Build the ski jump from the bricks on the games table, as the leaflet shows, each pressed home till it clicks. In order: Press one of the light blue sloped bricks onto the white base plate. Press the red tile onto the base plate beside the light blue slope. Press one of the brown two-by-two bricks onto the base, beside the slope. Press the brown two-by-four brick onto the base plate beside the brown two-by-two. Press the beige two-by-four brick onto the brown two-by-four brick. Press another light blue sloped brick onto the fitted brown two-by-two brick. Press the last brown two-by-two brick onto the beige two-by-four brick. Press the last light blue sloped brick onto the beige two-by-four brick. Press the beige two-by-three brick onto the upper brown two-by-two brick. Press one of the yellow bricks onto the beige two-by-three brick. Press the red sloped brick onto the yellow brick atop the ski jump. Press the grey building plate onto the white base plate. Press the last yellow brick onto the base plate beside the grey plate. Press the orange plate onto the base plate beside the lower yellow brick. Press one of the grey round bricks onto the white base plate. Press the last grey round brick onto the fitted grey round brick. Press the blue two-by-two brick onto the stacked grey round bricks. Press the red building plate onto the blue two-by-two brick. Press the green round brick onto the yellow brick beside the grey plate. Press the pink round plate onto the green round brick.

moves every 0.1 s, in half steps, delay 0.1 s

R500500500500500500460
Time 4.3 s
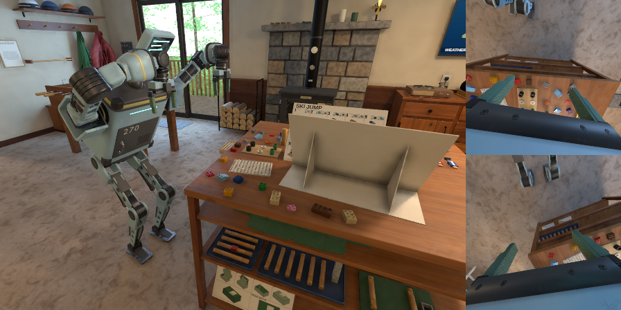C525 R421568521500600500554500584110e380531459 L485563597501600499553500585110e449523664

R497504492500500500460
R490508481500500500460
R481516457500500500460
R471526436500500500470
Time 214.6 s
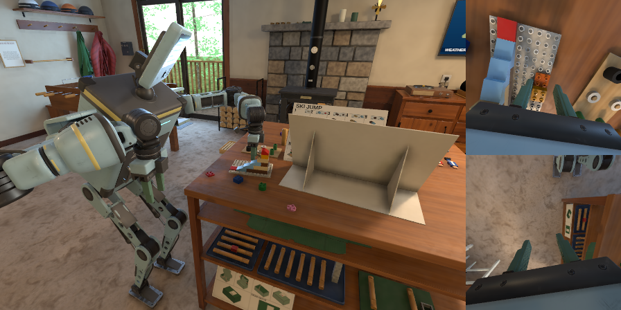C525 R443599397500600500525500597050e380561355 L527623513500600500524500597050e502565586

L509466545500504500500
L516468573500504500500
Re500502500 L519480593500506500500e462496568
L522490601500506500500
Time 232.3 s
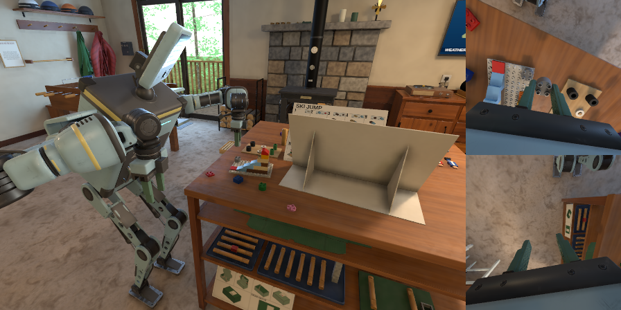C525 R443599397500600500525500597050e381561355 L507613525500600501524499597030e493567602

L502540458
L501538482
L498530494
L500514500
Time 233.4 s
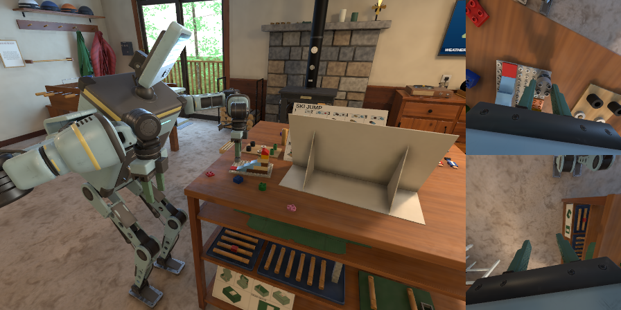C525 R443599397500600500525500597050e380561355 L507622517500600500524500597030e499569593

L498508500
hold
hold
hold
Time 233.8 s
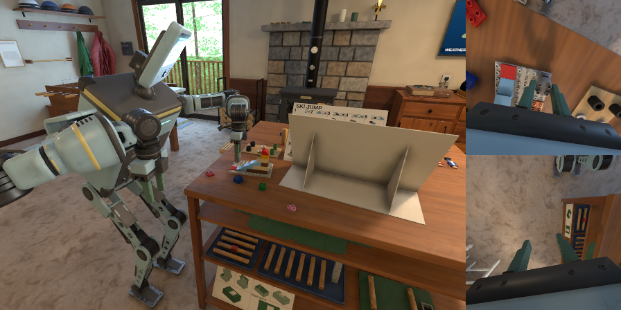C525 R443599397500600500525500597050e380561355 L507623517500600500524500597030e499570593

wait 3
L502502500
hold
L500504500
L500506500
L500510500
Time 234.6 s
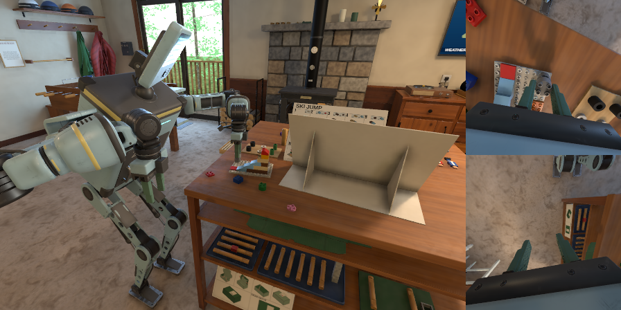C525 R443599397500600500525500597050e380561355 L507624517500600500524500597030e499570593

L500514500
L500520500
L500524500
hold
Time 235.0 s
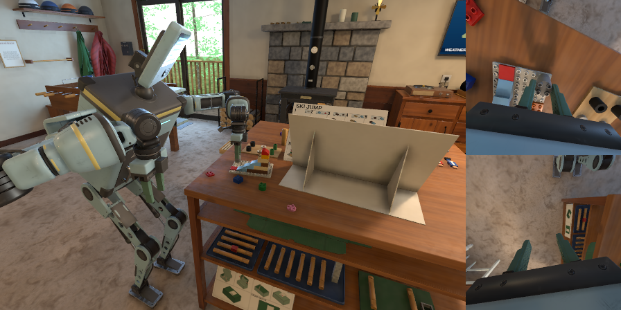C525 R443599397500600500525500597050e381561355 L507625517500600500524500597030e499571593

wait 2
L500512500
L500504500500500502520
L500502500
hold
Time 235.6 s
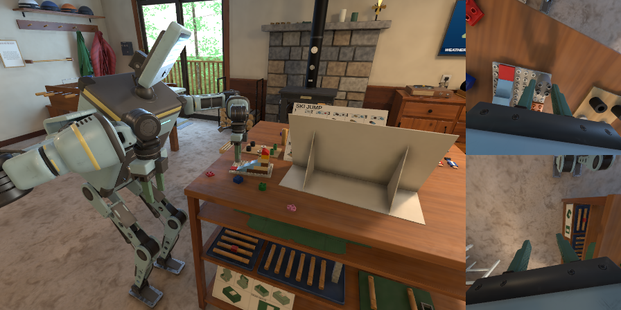C525 R443599397500600500525500597050e380561355 L507625517500600500524500597039e499571593

hold
L500496500
L500484500
L500470496500502500500
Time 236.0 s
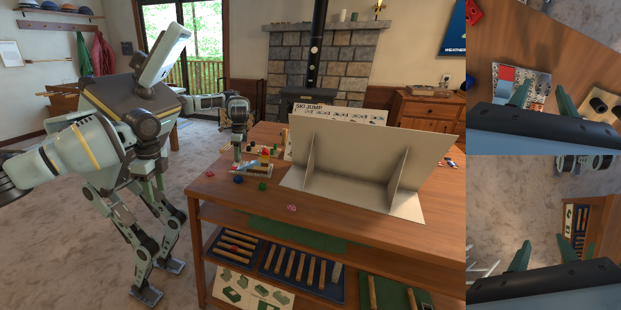C525 R443599397500600500525500597050e380561355 L507625517500600500524500597050e499571593

L500460472500510500500
L497460442500520500500
L497472416500526500500e535482416
L496486400500530500500e534482402
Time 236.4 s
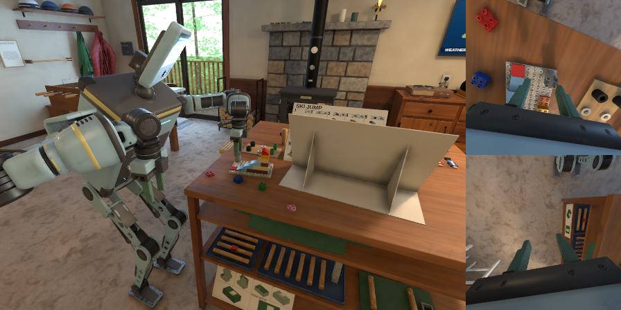C525 R443599397500600500525500597050e381561355 L507617508500600500534500594050e504567582

L494496391500532498500e530490392
L494502389498530500500e522498391
L494510395498530500500e514504395
L495514406498528500500
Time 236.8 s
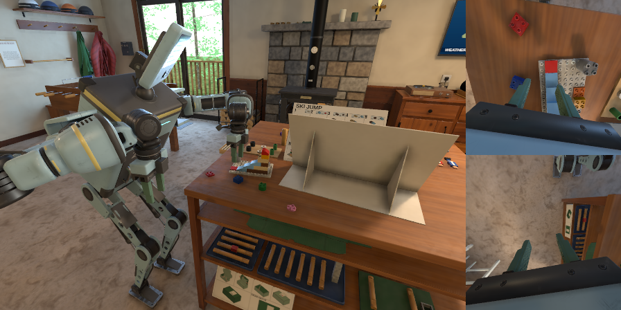C525 R443600397500600500525500597050e381562355 L506616488499600500552500585050e508566564

L496532432500524500500
L499542456500516500500
L499538480498508498500
L500526494
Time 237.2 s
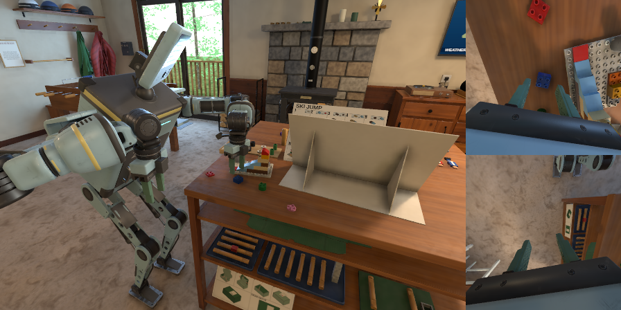C525 R443599397500600500525500597050e381561355 L505622472499600501566500575050e509569548

L500512502
L500504502
hold
hold
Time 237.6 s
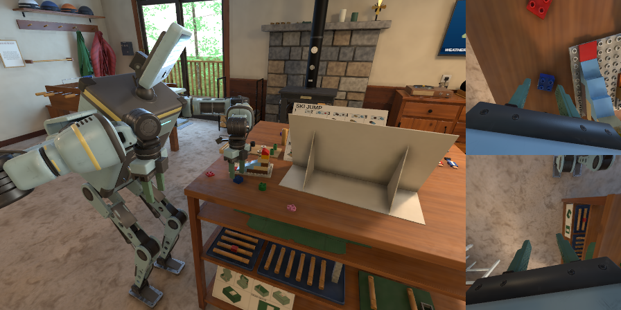C525 R443599397500600500525500597050e381561355 L505625471500600500567500574050e509571548

hold
L506508502500498502500
L512516503502496502500
L508522502
L502526500
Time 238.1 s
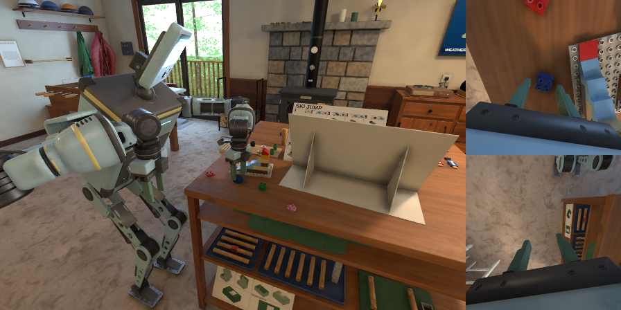C525 R443599397500600500525500597050e381561355 L507628472499600500566500575050e509572548

L500522500
L500514500
L500506500
hold
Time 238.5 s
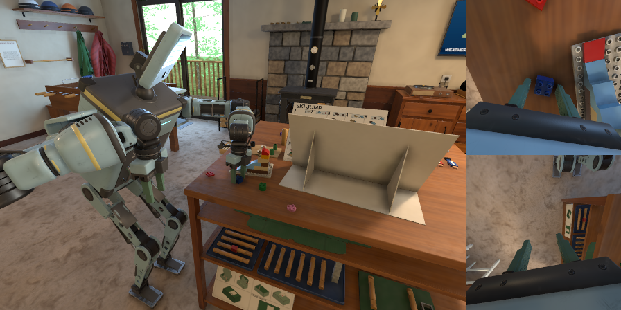C525 R443599397500600500525500597050e381561355 L507632472499600500566500575050e509575548

L500500500498500500460
L500500500500500500460
L500500500500500500460
L500500500500500500469
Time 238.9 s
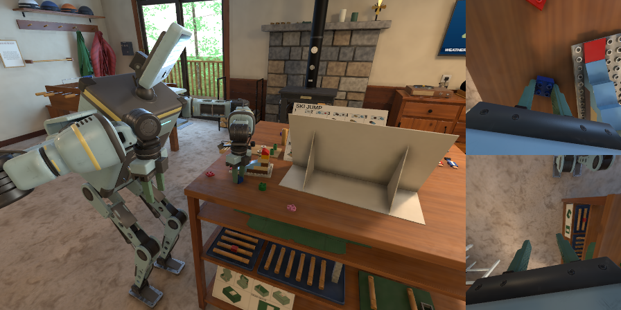C525 R443599397500600500525500597050e381561355 L507632472499600500566500575031e509575548

hold
hold
L500488500
L500474502500498500500e500480500
L501456516500492500500
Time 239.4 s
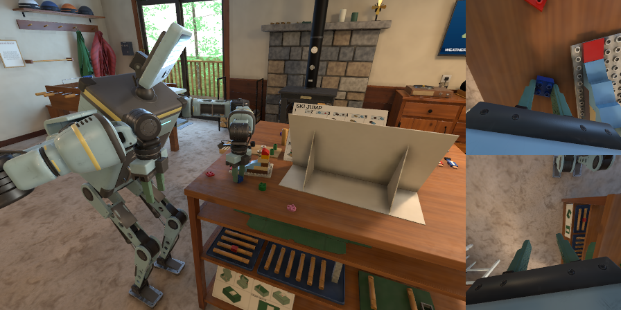C525 R443599397500600500525500597050e381561355 L507630472499600500566500576031e509574548

L500446536500484500500
L501448560500478500500
L501454578500476500500
L501460588502476500500
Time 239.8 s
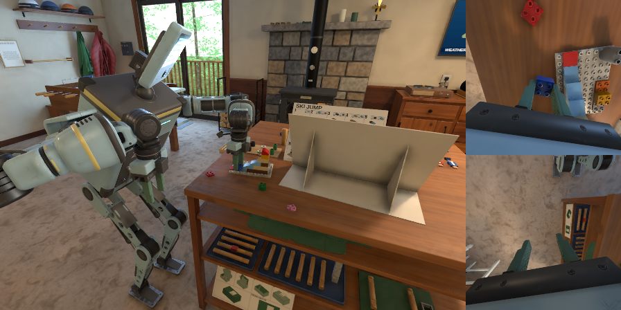C525 R443599397500600500525500597050e381561355 L507619481500600499555500583031e509569556

L501468592502476500500e485482587
L501472592502476500500e479480593
L501474594502476500500
L501482588500476500500
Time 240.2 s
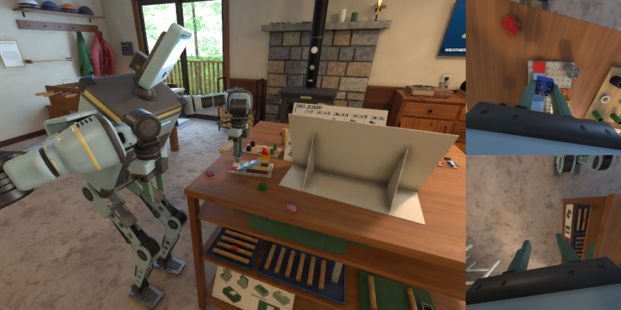C525 R443599397500600500525500597050e381561355 L507611504500600500537500593031e504564580

L499498578500478502500
L499516554502484502500
L500530528502490500500
L501532510
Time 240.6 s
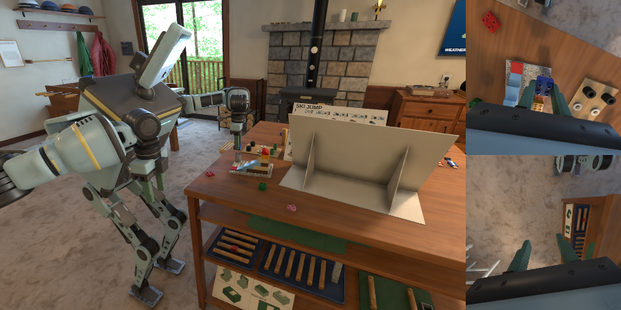C525 R443599397500600500525500597050e381561355 L507614516500600500525500597031e499567592

L500524504500498500500
L500512500
hold
hold
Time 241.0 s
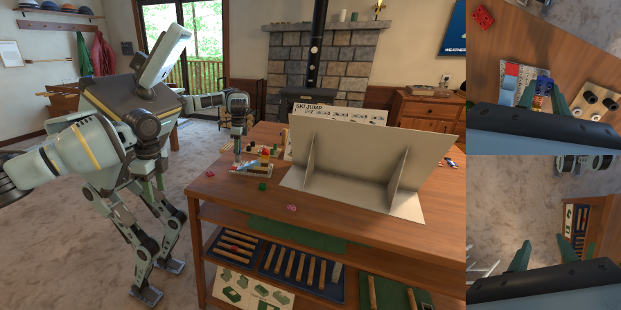C525 R443599397500600500525500597050e381561355 L507617517500600500524500597031e499568593

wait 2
L502504500
L502510498
L502508498
hold
